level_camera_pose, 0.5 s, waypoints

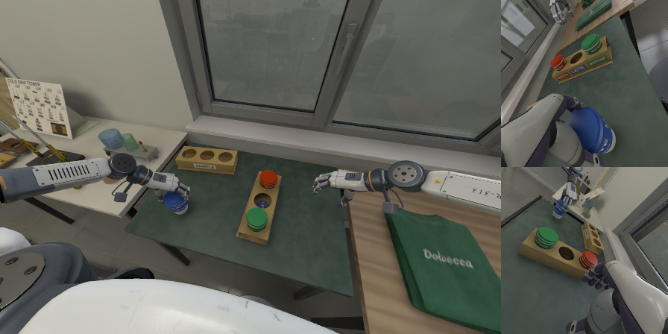R 271 500 316, -12 99 7, -85 -14 52, 73, tips 15 3 125, 21 91 126, 4 91 125, -13 91 122, -27 93 108. L -301 578 356, 0 100 0, -98 0 -19, 74, tips 16 -1 126, 23 -91 126, 6 -89 125, -10 -40 60, -21 -39 54. Base. Camera 1396, 0 74 67, 100 0 0
R568625329488599507415486552073t500500500i500500500m500500500r500500500l500500500 L425644339500600500402500481074t500500500i500500500m500500500r500500500l500500500 B500500500

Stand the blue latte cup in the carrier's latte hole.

R568625329488599507415486551072r500500499 L444628340500600500402500481059t500490501i500504501m500507499r500499497l500500499
